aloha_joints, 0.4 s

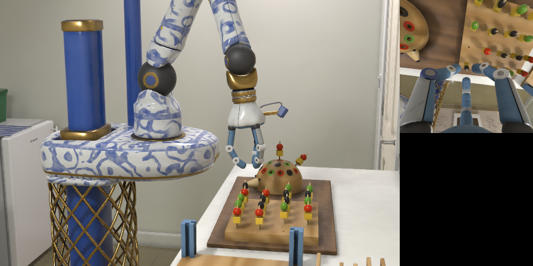R joints 3 20 -39 128 29 32 44, 365 -227 131, 12 -5 -99, -31 -95 1, 25, tips 0 -21 146, 18 10 146, -18 10 146. Torso joints 570. Base. Camera 558 -1656 503, -22 96 -20, 98 22 -1
[0.058, 0.348, -0.682, 2.234, 0.500, 0.556, 0.771, 0.18, 0.000, -0.021, 0.146, 0.018, 0.010, 0.146, -0.018, 0.010, 0.146, 0.570, 0.000, 0.000, 0.000]

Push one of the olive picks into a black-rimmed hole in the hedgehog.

[0.099, 0.381, -0.653, 2.273, 0.538, 0.477, 0.719, 0.18, 0.000, -0.021, 0.146, 0.017, 0.010, 0.146, -0.018, 0.010, 0.146, 0.570, 0.000, 0.000, 0.000]
